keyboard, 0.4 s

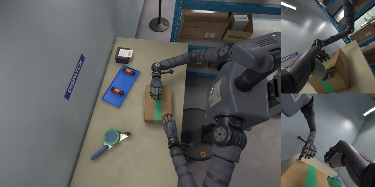R 52 959 402, -4 57 -82, -3 -82 -57, 0, tips 15 42 124, 22 52 126, 4 52 125, -13 51 122, -28 53 109. L 124 1042 281, -9 71 70, 9 71 -70, 45, tips 15 -17 124, 21 -77 125, 4 -77 125, -12 -78 121, -28 -80 109. Base. Camera 1164, -6 91 42, 100 7 0

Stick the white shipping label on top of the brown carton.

R> a15 f11 w53 e11 z32 thumb 0 -22 1 index 0 23 2 middle 0 18 1 ring 0 16 -1 little 0 18 0
